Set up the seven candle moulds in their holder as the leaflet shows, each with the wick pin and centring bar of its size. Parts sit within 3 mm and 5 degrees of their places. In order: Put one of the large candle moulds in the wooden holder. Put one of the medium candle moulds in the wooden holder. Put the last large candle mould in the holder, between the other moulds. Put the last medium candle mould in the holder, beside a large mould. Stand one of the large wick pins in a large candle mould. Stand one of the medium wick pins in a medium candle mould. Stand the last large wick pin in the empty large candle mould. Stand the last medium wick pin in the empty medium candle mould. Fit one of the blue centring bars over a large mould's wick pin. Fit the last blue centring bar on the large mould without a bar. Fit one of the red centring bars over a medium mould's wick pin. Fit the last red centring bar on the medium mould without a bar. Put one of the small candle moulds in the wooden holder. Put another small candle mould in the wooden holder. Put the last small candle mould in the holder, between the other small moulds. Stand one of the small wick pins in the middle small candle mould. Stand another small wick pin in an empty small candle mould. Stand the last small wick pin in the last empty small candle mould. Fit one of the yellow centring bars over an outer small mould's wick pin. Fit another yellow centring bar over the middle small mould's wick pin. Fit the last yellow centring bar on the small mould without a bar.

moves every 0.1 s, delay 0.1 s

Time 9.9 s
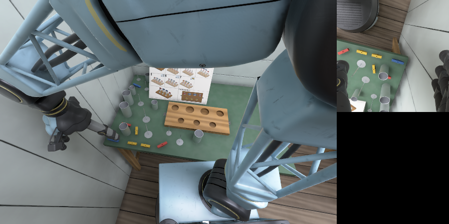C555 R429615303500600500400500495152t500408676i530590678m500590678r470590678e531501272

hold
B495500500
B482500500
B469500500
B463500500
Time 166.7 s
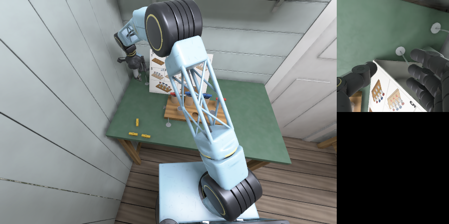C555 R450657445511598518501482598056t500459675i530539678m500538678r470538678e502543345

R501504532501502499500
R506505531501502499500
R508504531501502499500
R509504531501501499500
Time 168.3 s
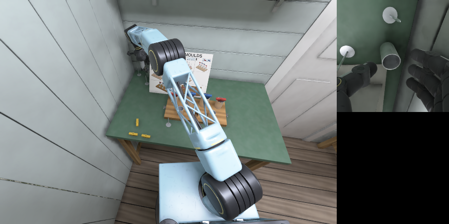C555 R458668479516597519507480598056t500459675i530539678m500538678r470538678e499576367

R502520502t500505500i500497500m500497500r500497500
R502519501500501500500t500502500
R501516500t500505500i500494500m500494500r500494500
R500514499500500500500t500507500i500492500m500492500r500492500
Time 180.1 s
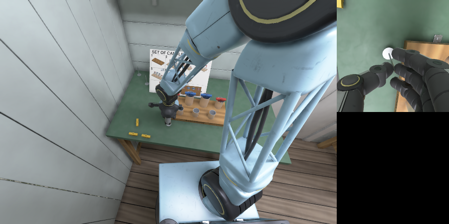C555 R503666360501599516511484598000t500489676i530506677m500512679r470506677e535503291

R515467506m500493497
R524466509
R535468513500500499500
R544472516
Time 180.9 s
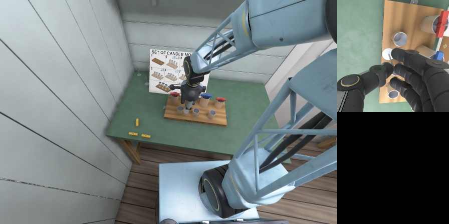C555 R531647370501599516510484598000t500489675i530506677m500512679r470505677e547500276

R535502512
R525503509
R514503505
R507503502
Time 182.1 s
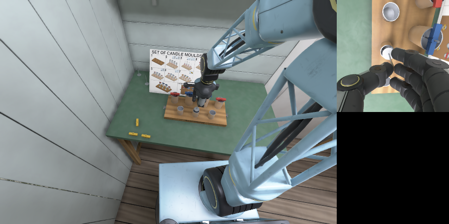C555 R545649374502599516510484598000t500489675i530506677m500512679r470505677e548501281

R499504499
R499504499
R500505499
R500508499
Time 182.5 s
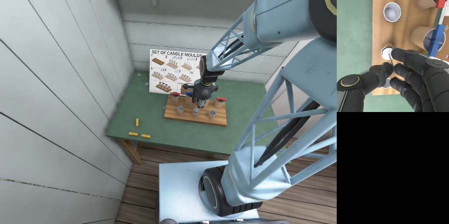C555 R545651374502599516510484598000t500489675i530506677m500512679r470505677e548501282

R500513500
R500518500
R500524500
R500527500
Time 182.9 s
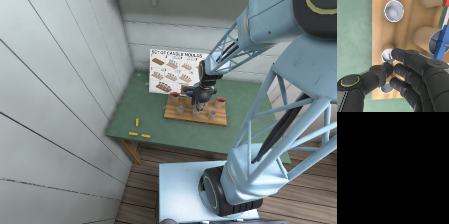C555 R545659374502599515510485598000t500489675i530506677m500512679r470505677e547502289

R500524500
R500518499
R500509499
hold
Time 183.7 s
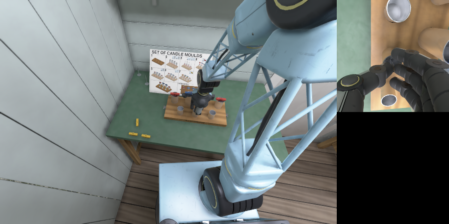C555 R545666374502599516510484598000t500489675i530506677m500512679r470505677e545504296

Rt500499500i500501500m500501500r500501500
hold
Rt500499499i500502500m500501499r500502500
Rt500498499i500502500m500501499r500502500
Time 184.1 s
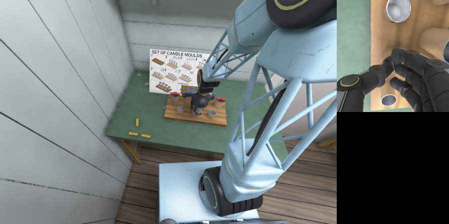C555 R545666374502599516510484598002t500487676i530506677m500513679r470506677e545504296

Rt500494499i500506500m500505499r500506500
Rt500494500i500509501m500505500r500509501
Rm500503500
Ri500506501r500506501
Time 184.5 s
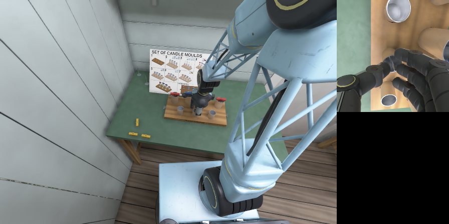C555 R545666374502599516510484598012t500482675i530514677m500517678r470514678e545504296

hold
hold
R500489500t500498500i500502500m500502500r500503500
R498477500t500496500i500504500m500503500r500504500
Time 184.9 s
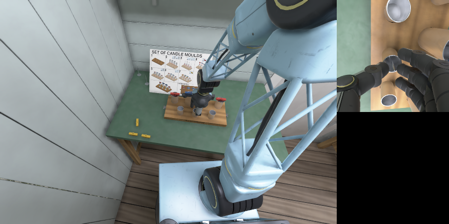C555 R545665374502599516510484598013t500481676i530517678m500517678r470517678e546504294

R486471499500499500500
R472473500500497499500
R455478501500495499500
R443482500499494499500
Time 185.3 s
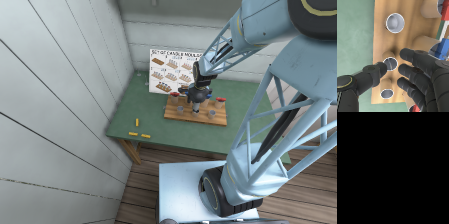C555 R534654374502599516506484598019t500478676i530520678m500520678r470520678e545501285

R437485499499493498500
R435486500500493498500
R435486500500492499500
R436486502500491499500
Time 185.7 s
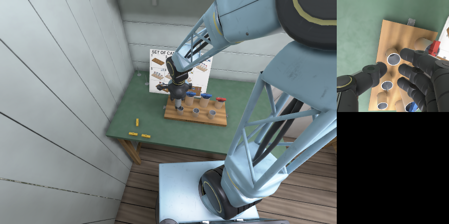C555 R510648374504599516497484599020t500477676i530521678m500520678r470520678e542502284

R437485506500491499500
R438484512500491498500
R442483521500490498500
R446483530500490499500
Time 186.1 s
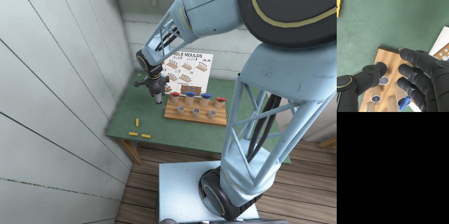C555 R481641379505598517482484597020t500477676i530521678m500520678r470520678e532504292

R453482539501491499500
R461481547501492499500
R470482554501495499500
R479484559501497500500
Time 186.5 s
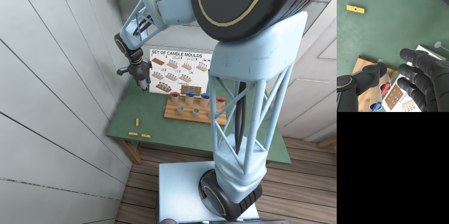C555 R464633398505598517471485594020t500477676i530521678m500520678r470520678e523510306

R487485562
R493485564
R496486565
R496486564
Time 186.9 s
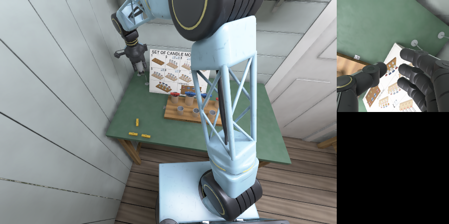C555 R460626424505598517469485594020t500477676i530521678m500520678r470520678e518519323

R496487559
R497489552
R498496541
R498504530
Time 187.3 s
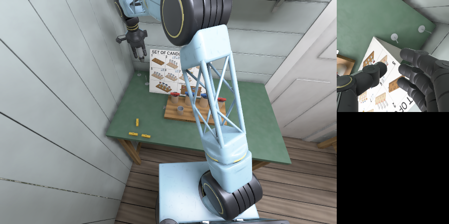C555 R458622444505598517470485594020t500477676i530521678m500520678r470520678e514528334

R498518520
R499530514
R500534509
R500530505
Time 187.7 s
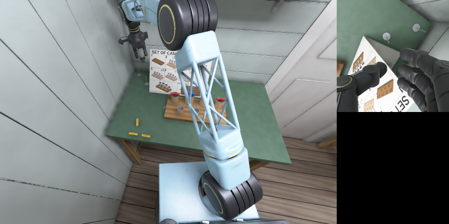C555 R457633453505598518469485594020t500477676i530521678m500520678r470520678e511537344

R500526502
R500525502
R500525502
R500525501
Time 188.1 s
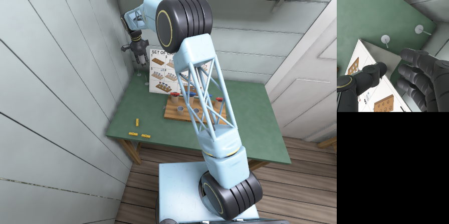C555 R457642454505598518469484594020t500477676i530521678m500520678r470520678e510540346

R500525500
R500524501
R501524501
R500525500
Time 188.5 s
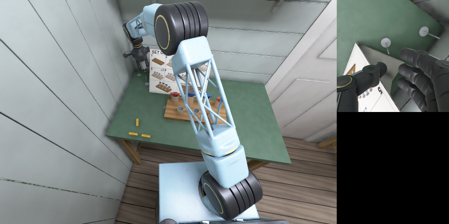C555 R457654455505598518470484594020t500477676i530521678m500520678r470520678e508544349

R500523499
R500519500
R500512500
hold
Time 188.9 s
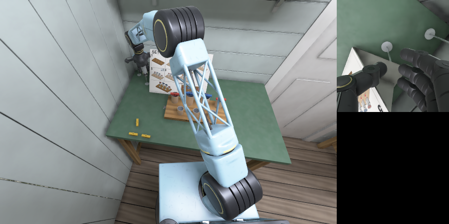C555 R457662455505598518470484594020t500477676i530521678m500520678r470520678e507546351

hold
hold
R502507501t500501500i500499500m500498500r500498500
R503515501t500504500i500495500m500495500r500495500
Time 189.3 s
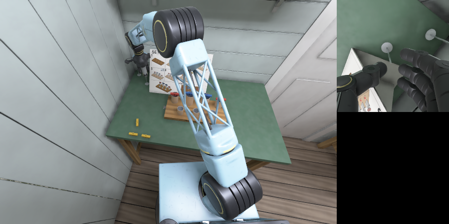C555 R457663455505598519469484594019t500477676i530521678m500520678r470520678e507547351

R503519501
R501517500t500504500i500495500m500495500r500495500
R501511500t500504500i500495500m500495500r500495500
Rt500504500i500495500m500495500r500495500
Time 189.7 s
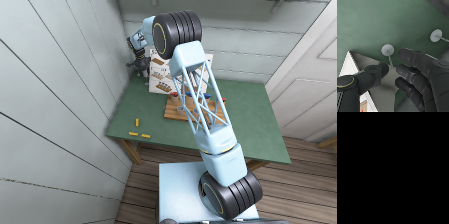C555 R458670455505598518469484594009t500482676i530515678m500514678r470514678e506549353

Rt500504500i500495500m500495500r500495500
Rt500504500i500495500m500495500r500495500
Rt500504500i500495500m500495500r500495500
Rt500504500i500496500m500499500
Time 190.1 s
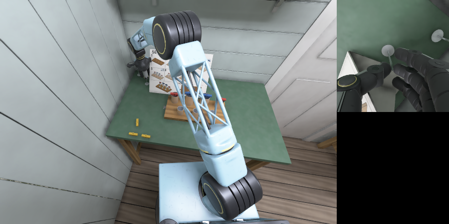C555 R458670455505598518469484594002t500485676i530510678m500510679r470509678e506549353

R500499499t500501500i500500499m500498499r500500499
R499497499t500503498i500500499m500497498r500500499
R499494498
R498489497t500504498i500498500m500495498r500498500
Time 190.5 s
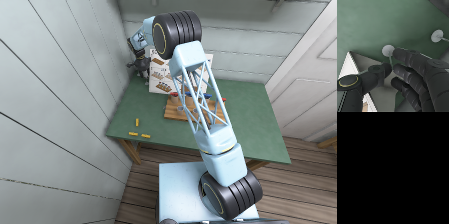C555 R458669455505598519469484594000t500487675i530508677m500510678r470508677e506549353

R498486496t500504499
R497482495
R497479493
R497477492m500494499
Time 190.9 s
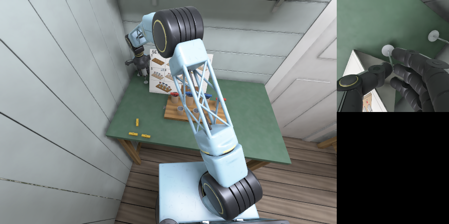C555 R457663453505598519469484594000t500487675i530506677m500510678r470506677e507546351

R498477491499501500500r500499500
R498477490m500494498
R497477488t500504499i500499500
R497474485t500505498
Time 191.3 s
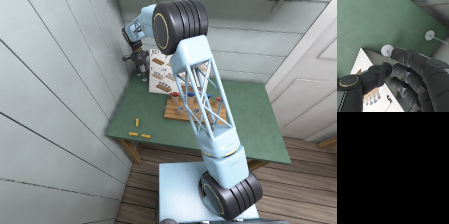C555 R456652448505598518470484594000t500487676i530506677m500509679r470505677e508539345

R498472481
R501471475m500494497
R505473468r500499499
R511475463
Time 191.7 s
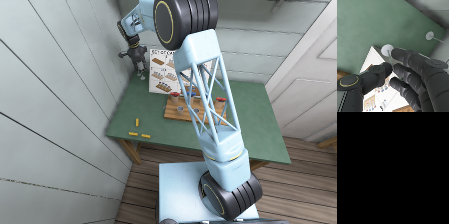C555 R456641438505598518470484594000t500487675i530505677m500509679r470505677e511530335

R519477460m500493498
R530482458499501500500
R540488459
R549493461499501499500
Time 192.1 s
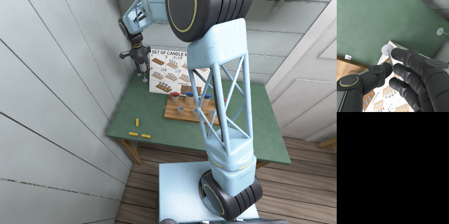C555 R467633421504598518471484594000t500487675i530505677m500509679r470504676e520517319

R554496465
R558498468
R560500471499501500500
R561501473
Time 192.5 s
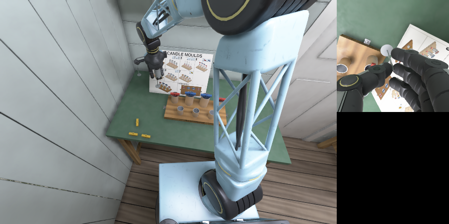C555 R491632407505598518472484595000t500487675i530505677m500509679r470504676e532508304

R561502474499501499500
R562502475
R562503476499501499500
R562503476
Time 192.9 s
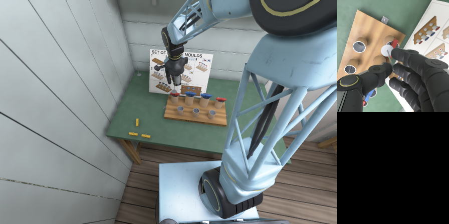C555 R514633397505598518472484595000t500487675i530505677m500509679r470504676e540504294

R562503476
R562504476500501499500
R562506476
R560509475
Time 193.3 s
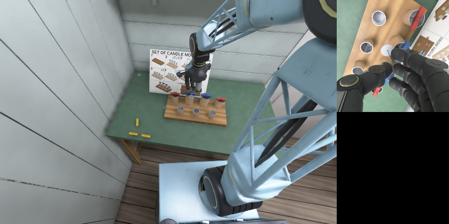C555 R543636386505598518474484595000t500487675i530505677m500509679r470504676e548501280

R557511474
R549515475
R540518477499501499500
R529519481
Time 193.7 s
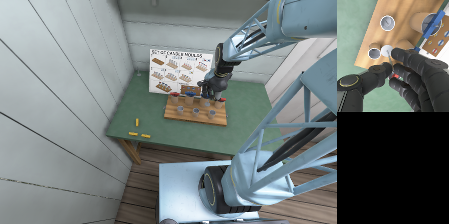C555 R562641377505598518474484595000t500487675i530505677m500509679r470504676e550500275

R520517485500501499500
R511513490
R505509494
hold
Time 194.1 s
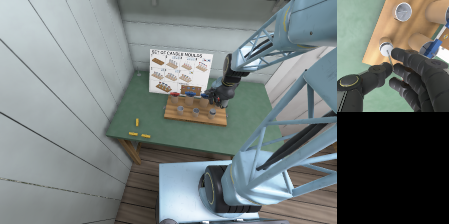C555 R569648371506598518475484595000t500487675i530505677m500509679r470504676e552500276

R500501499
hold
hold
R500502501
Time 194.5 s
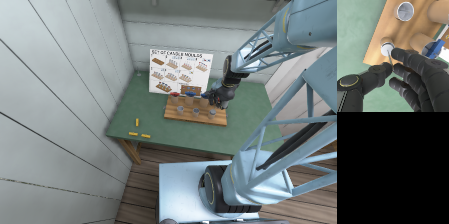C555 R569648371506598518475484595000t500487675i530505677m500509679r470504676e552500276

R500504501t500504499m500492497
R500505501
R501504501
R501504501
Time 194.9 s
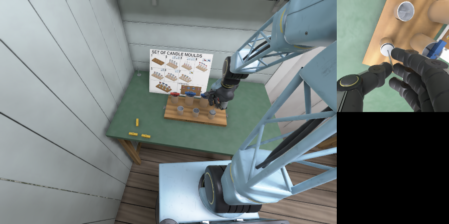C555 R569650371506598518475484596000t500487676i530505677m500509679r470504676e552500278

R501505501
R500506501
R500508500
R500512500
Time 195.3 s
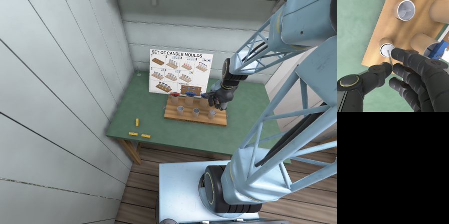C555 R570652371506598518475484596000t500487676i530505677m500509679r470504676e552501280

R500518500
R500524500
R500528499
R500524500
